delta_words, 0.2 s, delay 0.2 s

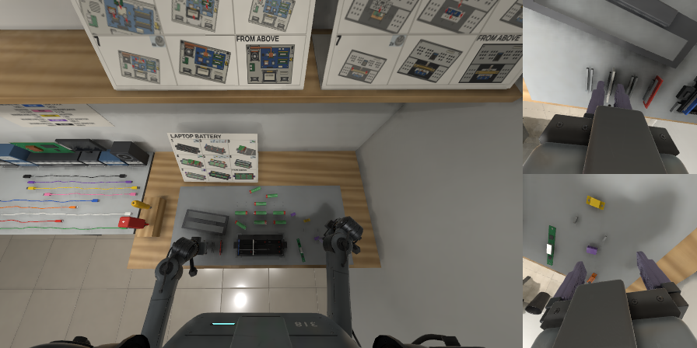R 314 860 42, 0 100 0, 70 0 71, 94. L -284 907 -27, 0 100 0, 100 0 0, 22. Base. Head 0 69. Camera 948, 0 93 36, 100 0 0

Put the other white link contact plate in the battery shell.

R right 0 L right 1 down 6 tipaway 0 close 22 B500500500 E500500
